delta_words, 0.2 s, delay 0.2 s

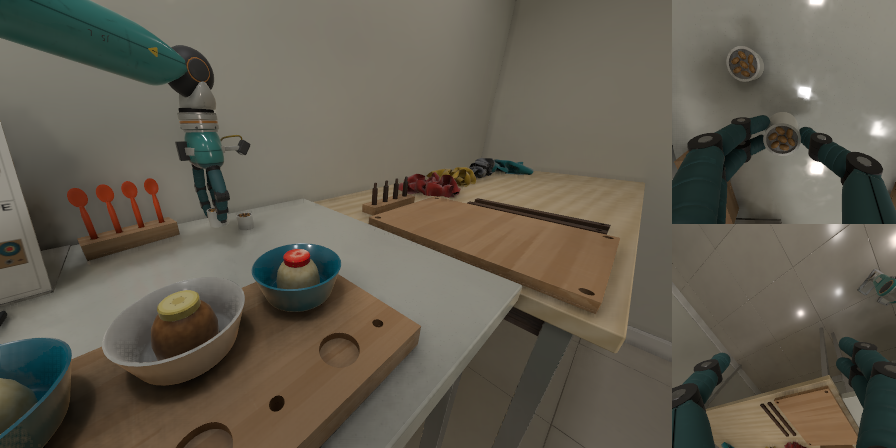R 529 -124 -105, 23 97 13, -96 25 -16, 112, tips 0 -65 145, 12 64 147, -12 63 147. L -233 154 448, 1 100 0, 65 -1 -76, 29, tips 0 23 145, 12 -22 146, -12 -23 147. Base. Head 19 22. Camera 222, 0 37 93, 100 0 0

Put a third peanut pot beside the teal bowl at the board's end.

R right 0 open 1t500500500i500500500m500500500 L right 9 up 28 near 11 ccw 4 close 15t500493498i500505498m500506498 B500500500 E500500
